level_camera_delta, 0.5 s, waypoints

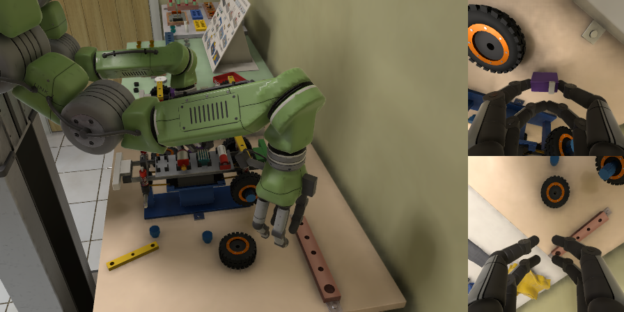R 80 509 488, 0 100 -2, 54 1 84, 19, tips 19 -18 146, 18 17 146, -18 17 146, -18 -18 147. L -97 621 898, 18 95 -25, 80 0 61, 35, tips 18 23 146, 18 -28 147, -18 -3 141, -18 7 141. Base. Camera 670, 0 58 81, 100 0 0

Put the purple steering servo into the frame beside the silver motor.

R500500500500500500501t500500500i500501500m500500500r500500500 L490399467503454503485t500471487i500544479m500521488r500479488 B500500500
